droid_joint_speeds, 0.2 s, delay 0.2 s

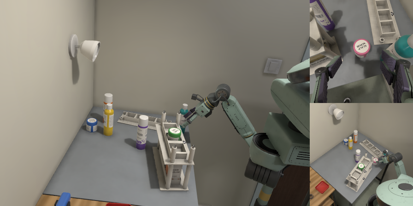R joints 119 61 -49 118 -102 101 -1, 458 -446 130, 57 -16 -81, -28 -96 -1, 83. Torso joints 602. Base. Camera 657 790 800, -2 -90 -43, -99 -3 11

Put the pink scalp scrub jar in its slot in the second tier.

[-0.02, -0.01, -0.08, -0.05, -0.06, -0.08, -0.01, 0.31, -0.004, 0.000, 0.000, 0.00]
